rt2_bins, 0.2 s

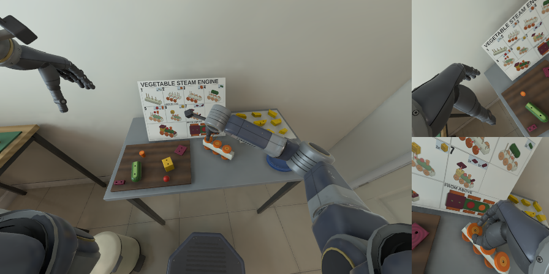R 549 5 89, -1 17 -98, 98 -20 -5, 11, tips 15 27 125, 15 64 126, 6 43 74, -10 40 66, -22 39 59. L 451 386 358, 0 0 -100, -100 0 0, 96, tips 15 12 123, 21 -106 124, 4 -106 125, -13 -107 122, -28 -104 102. Base. Camera 112 4 578, 66 2 -75, 3 -100 0

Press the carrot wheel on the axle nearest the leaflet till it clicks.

0 128 128 128 128 128 128 244 128 130 128 129 125 128 128 128 128 128 128 128 128 128 128 128 128 128 128 128 128 0 128 128 128 128 128 128 128 128 128 128 128 128 128 128 128 128 128 128
